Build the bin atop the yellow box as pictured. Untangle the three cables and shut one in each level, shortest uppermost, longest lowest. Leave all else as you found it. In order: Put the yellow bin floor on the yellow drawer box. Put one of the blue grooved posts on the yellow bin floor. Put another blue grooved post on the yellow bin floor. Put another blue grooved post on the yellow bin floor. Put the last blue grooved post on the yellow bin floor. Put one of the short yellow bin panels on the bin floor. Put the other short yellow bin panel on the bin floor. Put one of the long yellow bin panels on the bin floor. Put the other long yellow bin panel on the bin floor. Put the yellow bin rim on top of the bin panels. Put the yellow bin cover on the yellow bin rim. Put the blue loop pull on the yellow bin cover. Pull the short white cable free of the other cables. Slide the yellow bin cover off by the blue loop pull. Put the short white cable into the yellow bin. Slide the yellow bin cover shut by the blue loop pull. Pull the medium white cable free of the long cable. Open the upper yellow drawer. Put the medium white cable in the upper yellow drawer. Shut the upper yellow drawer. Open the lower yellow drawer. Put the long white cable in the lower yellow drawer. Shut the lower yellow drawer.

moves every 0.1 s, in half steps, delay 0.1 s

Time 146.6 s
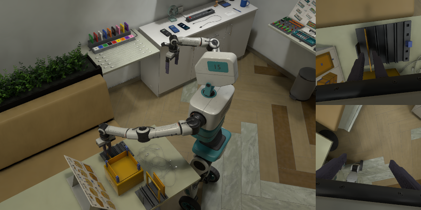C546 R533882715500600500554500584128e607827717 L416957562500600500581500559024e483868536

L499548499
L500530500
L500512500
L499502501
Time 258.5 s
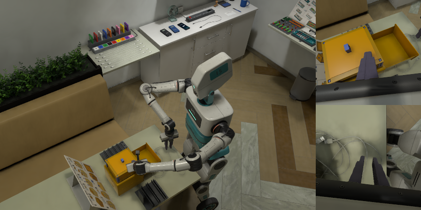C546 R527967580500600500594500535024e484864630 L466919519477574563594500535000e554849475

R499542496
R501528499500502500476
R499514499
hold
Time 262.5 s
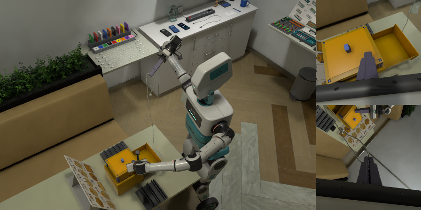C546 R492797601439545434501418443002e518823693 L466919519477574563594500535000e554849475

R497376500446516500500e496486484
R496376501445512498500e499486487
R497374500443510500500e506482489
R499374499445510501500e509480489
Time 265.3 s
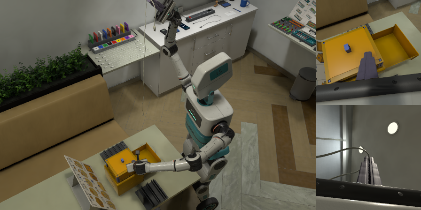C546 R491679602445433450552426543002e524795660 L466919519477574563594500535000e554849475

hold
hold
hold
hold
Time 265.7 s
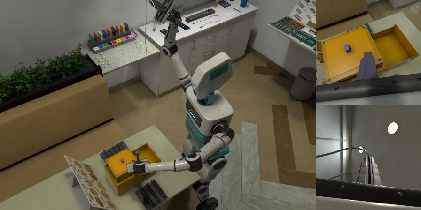C546 R491679602445433450552426543002e524795660 L466919519477574563594500535000e554849475

hold
hold
hold
hold
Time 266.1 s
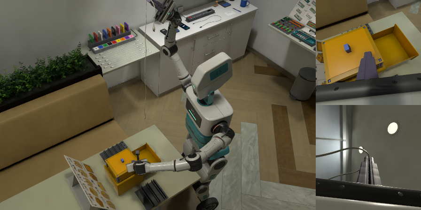C546 R491679602445433450552426543002e524795660 L466919519477574563594500535000e554849475

hold
hold
hold
hold
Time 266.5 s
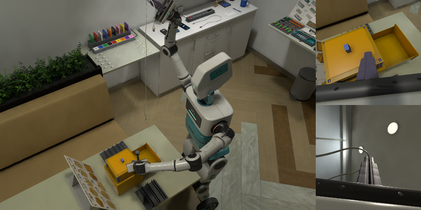C546 R491679602445433450552426543002e524795660 L466919519477574563594500535000e554849475

hold
hold
hold
hold
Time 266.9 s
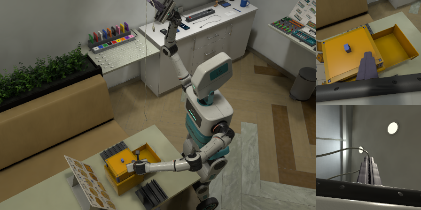C546 R491679602445433450552426543002e524795660 L466919519477574563594500535000e554849475

hold
hold
hold
hold
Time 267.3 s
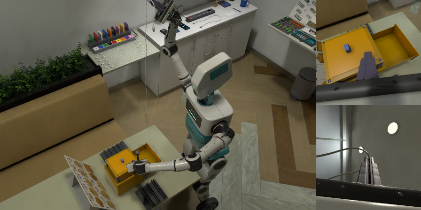C546 R491679602445433450552426543002e524795660 L466919519477574563594500535000e554849475

hold
hold
hold
hold
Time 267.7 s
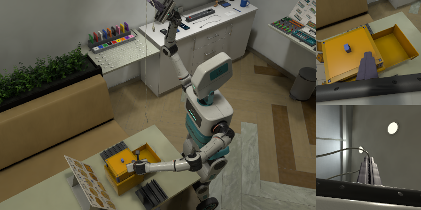C546 R491679602445433450552426543002e524795660 L466919519477574563594500535000e554849475

hold
hold
hold
hold
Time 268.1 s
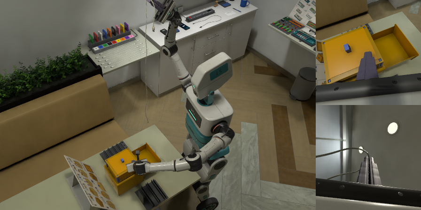C546 R491679602445433450552426543002e524795660 L466919519477574563594500535000e554849475

R483492477491506508500
R469486455484510515500
R466484438484510518500
R472484438486510517500
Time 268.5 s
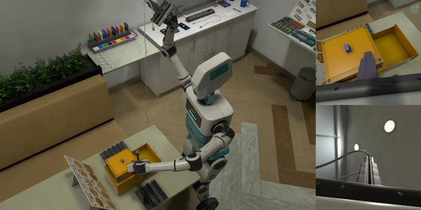C546 R487677596448426458559433546002e522796657 L466919519477574563594500535000e554849475

R478486441487506513500
R483488438490500510500
R490490433494494506500
R499494431496488501500
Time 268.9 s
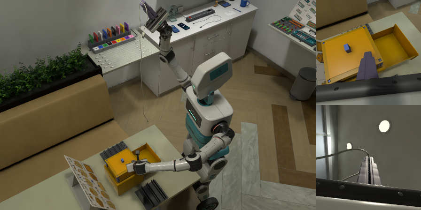C546 R483674582454418465565443549002e518796643 L466919519477574563594500535000e554849475

R507498431499486499500e517492449
R516500431501484499500e523492458
R526500432503482497500
R526504432503482497500
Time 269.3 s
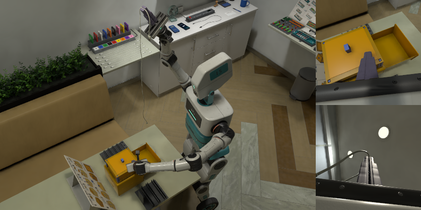C546 R485673567458418460559442557002e522794631 L466919519477574563594500535000e554849475

R529506432503482497500
R531508435503482497500
R534512438503482497500
R534514444504484499500
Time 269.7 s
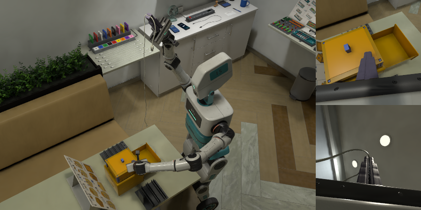C546 R493675551463420452548440564002e527794620 L466919519477574563594500535000e554849475

R520510463503490500500
hold
hold
hold
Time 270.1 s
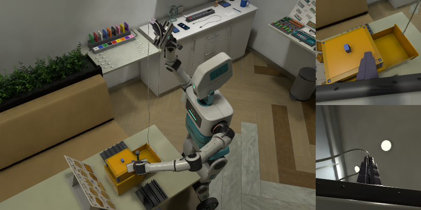C546 R496676546465421450545439565002e527794618 L466919519477574563594500535000e554849475

hold
hold
hold
R499500501
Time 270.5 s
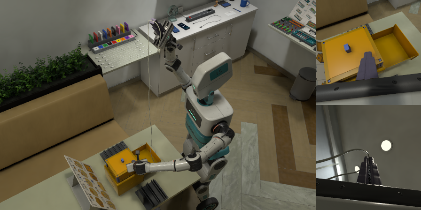C546 R496676546465421450545439565002e527794618 L466919519477574563594500535000e554849475

hold
hold
hold
hold
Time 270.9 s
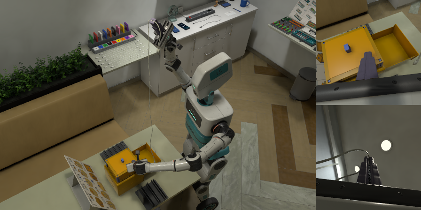C546 R496676547465421450545439565002e527794619 L466919519477574563594500535000e554849475

hold
hold
hold
hold
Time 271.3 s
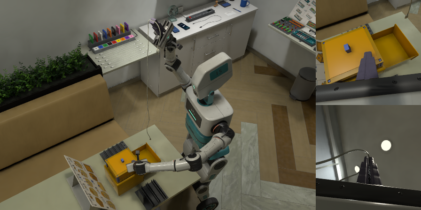C546 R496676547465421450545439565002e527794619 L466919519477574563594500535000e554849475

hold
hold
hold
hold
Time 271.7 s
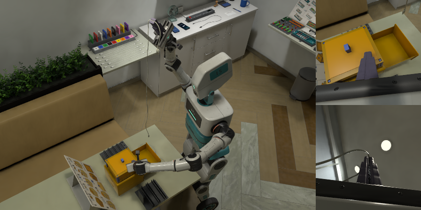C546 R496676547465421450545439565002e527794619 L466919519477574563594500535000e554849475

hold
hold
hold
hold
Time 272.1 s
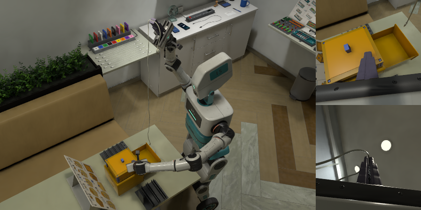C546 R496676547465421450545439565002e527794619 L466919519477574563594500535000e554849475

hold
hold
hold
hold
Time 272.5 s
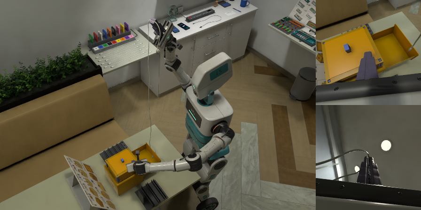C546 R496676547465421450545439565002e527794619 L466919519477574563594500535000e554849475

hold
hold
hold
hold
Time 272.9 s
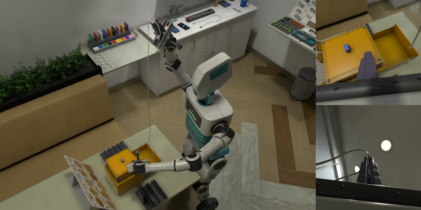C546 R496676547465421450545439565002e527794619 L466919519477574563594500535000e554849475

hold
hold
hold
hold
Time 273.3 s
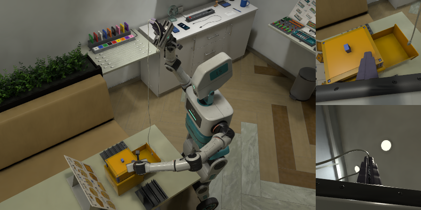C546 R496676547465421450545439565002e527794619 L466919519477574563594500535000e554849475

hold
hold
hold
hold
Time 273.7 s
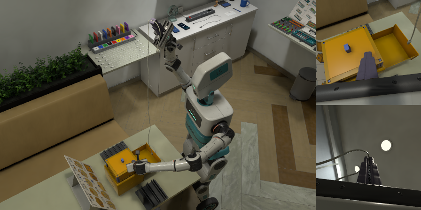C546 R496676547465421450545439565002e527794619 L466919519477574563594500535000e554849475

hold
hold
hold
hold
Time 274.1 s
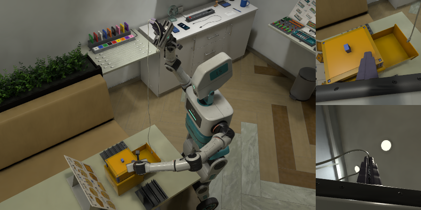C546 R496676547465421450545439565002e527794619 L466919519477574563594500535000e554849475

hold
hold
hold
hold
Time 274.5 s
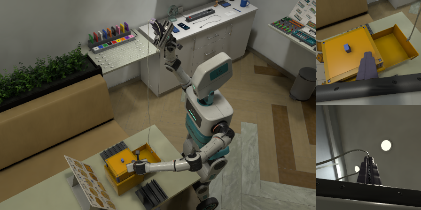C546 R496676547465421450545439565002e527794619 L466919519477574563594500535000e554849475

hold
hold
hold
hold
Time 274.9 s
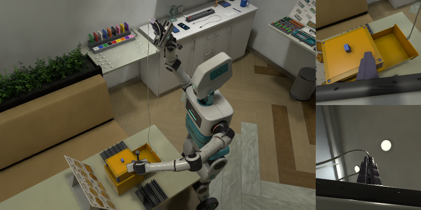C546 R496676547465421450545439565002e527794619 L466919519477574563594500535000e554849475

hold
hold
hold
R486532500504504496500
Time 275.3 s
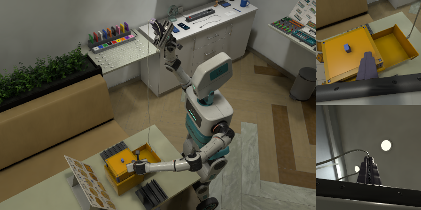C546 R496676547465421450545439565002e527794619 L466919519477574563594500535000e554849475

R475562503507508493500
R465580507514510489500
R466590500523512480500
R470596493533514473500
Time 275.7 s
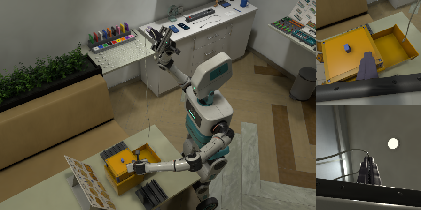C546 R491690548457428447545431557002e516798627 L466919519477574563594500535000e554849475

R472600486538514468500
R475602486538510468500
R479602484535506470500e501498527
R482602487528502475500e494504525
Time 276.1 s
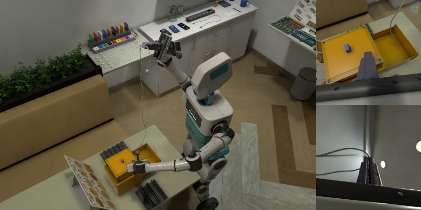C546 R485711545438455436531411533002e514799635 L466919519477574563594500535000e554849475

R484600490523500477500e486510523
R486574491516500485500
R493532496
R499506499
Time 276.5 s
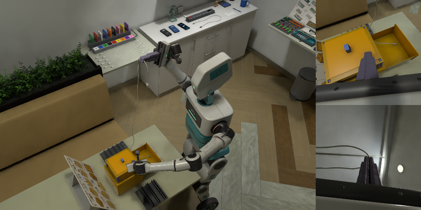C546 R482729543433473431519404519002e511801640 L466919519477574563594500535000e554849475

hold
hold
hold
hold
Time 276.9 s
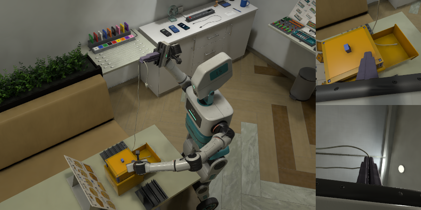C546 R482729543433473431519404519002e511801640 L466919519477574563594500535000e554849475

R500498497
hold
hold
hold
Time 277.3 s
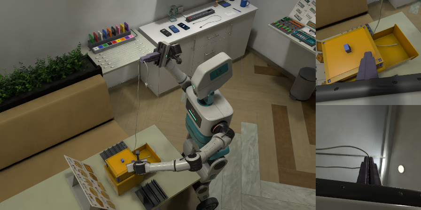C546 R483729543433473431519404519002e512801640 L466919519477574563594500535000e554849475

hold
hold
hold
hold
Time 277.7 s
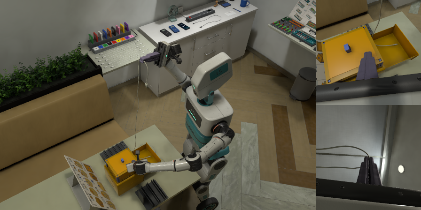C546 R483729543433473431519404519002e512801640 L466919519477574563594500535000e554849475

R552510504503500497500
R605524509506500494500
R623542508509500492500
R607566500514500486500
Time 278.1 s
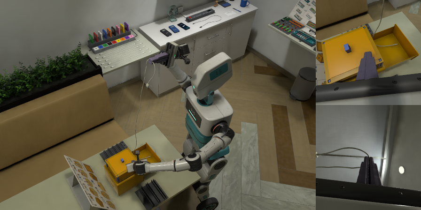C546 R500734544432478430515402516002e516797641 L466919519477574563594500535000e554849475

R571600495521500479500e524484504
R537624492527500473500
R501636487531500469500
R482630484531500469500
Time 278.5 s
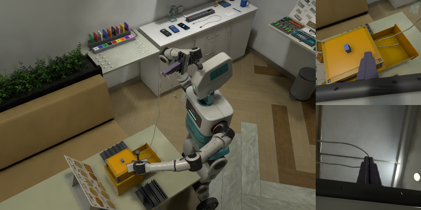C546 R511755543431499428501400501002e519796642 L466919519477574563594500535000e554849475

R483582489523500480500
hold
R500502500
hold
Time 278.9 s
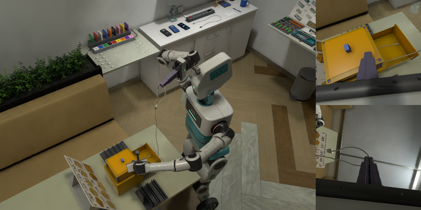C546 R508769542431517429489401488002e515798640 L466919519477574563594500535000e554849475

hold
hold
hold
hold
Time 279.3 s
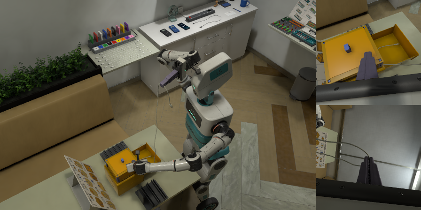C546 R508769541431516429489401488002e516798640 L466919519477574563594500535000e554849475

hold
R463504531
R426510562501500499500
R406518579503500494500
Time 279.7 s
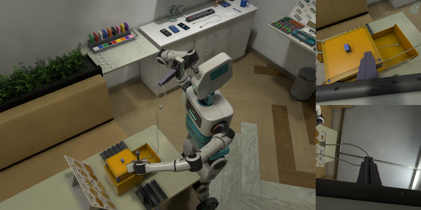C546 R503770546431516429489401488002e514799643 L466919519476574563594500535000e554849475

R411526575506500492500
R421544565511500489500e471544559
R429564556517500486500
R448590532523502480500
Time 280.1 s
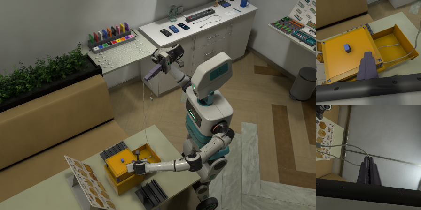C546 R485777561433525430482403482002e505809657 L466919519477574563594500535000e554849475

R467610507526502475500
R480620491527502473500
R487614493526500475500
R493572496516500485500
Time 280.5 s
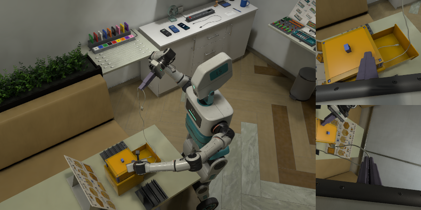C546 R478801563439549437466413465002e500816659 L466919519477574563594500535000e554849475

hold
R500502500
hold
hold
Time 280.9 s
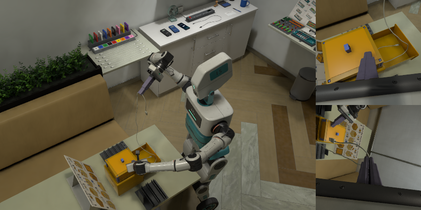C546 R478807563441554440462416461002e499818659 L466919519477574563594500535000e554849475

hold
hold
hold
hold
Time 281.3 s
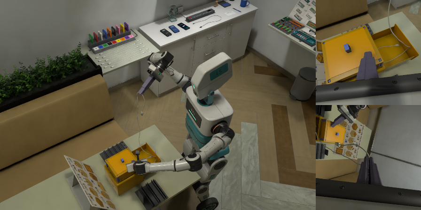C546 R478807563441554440462416462002e499818659 L466919519477574563594500535000e554849475

hold
hold
hold
hold
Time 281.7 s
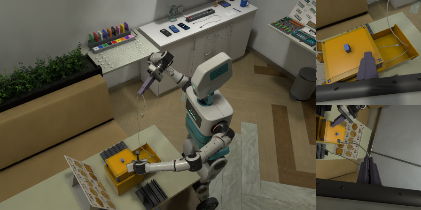C546 R478807563441554440462416462002e499818659 L466919519477574563594500535000e554849475

hold
hold
hold
hold
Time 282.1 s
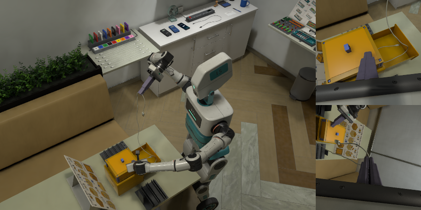C546 R478807563441554440462416462002e499818659 L466919519477574563594500535000e554849475

hold
hold
hold
hold
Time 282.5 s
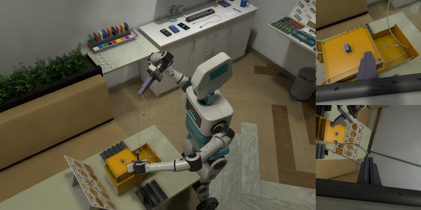C546 R478807563441554440462416462002e499818659 L466919519477574563594500535000e554849475

hold
hold
hold
hold
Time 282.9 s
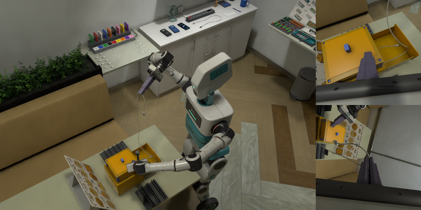C546 R478807563441554440462416462002e499818659 L466919519477574563594500535000e554849475

hold
R503528466506500494500
R507556434513500490500
R512572421516500487500
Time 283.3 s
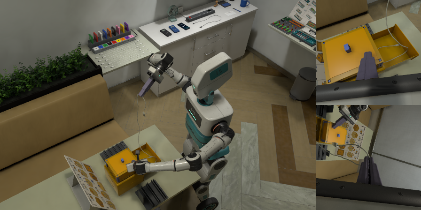C546 R478811558443557441460418459002e498818656 L466919519477574563594500535000e554849475

R519576431514500486500
R523580444514500486500e495502446
R526586449516498485500e495504449
R527590453517498483500
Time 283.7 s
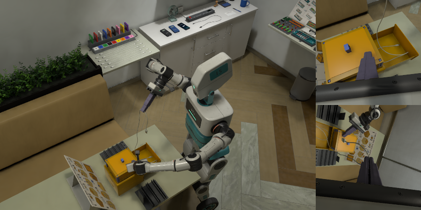C546 R483830543451571450451430449002e496818640 L466919519477574563594500535000e554849475

R526586461517500483500
R516554476510500490500
hold
hold
